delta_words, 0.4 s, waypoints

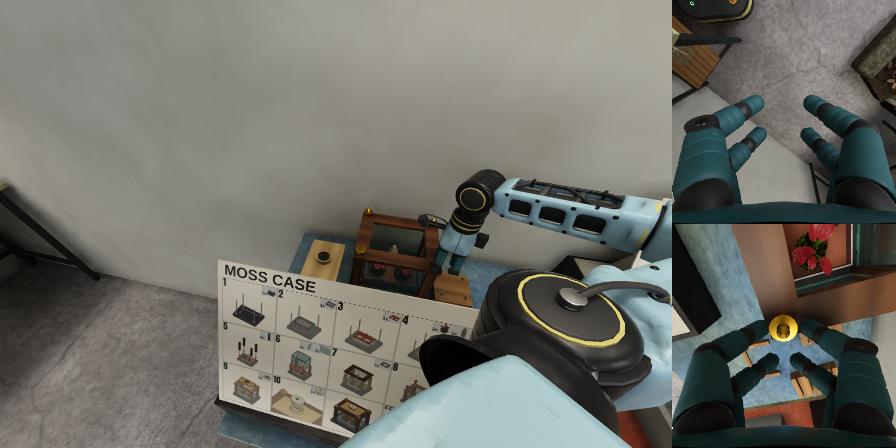R 267 497 371, 0 100 0, 45 0 89, 27, tips 18 -21 131, 19 22 131, -19 14 128, -19 -13 128. L -552 402 -21, 0 100 0, -84 0 -55, 36, tips 19 26 131, 19 -26 131, -19 -26 131, -19 26 131. Base. Head -39 44. Camera 699, 0 70 72, 100 0 0

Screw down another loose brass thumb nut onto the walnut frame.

R left 2 away 20 ccw 65 open 1t500500501i500500500m500504501r500496502 L right 0 tipaway 0 close 1t500500500i500500500m500500500r500500500 B500500500
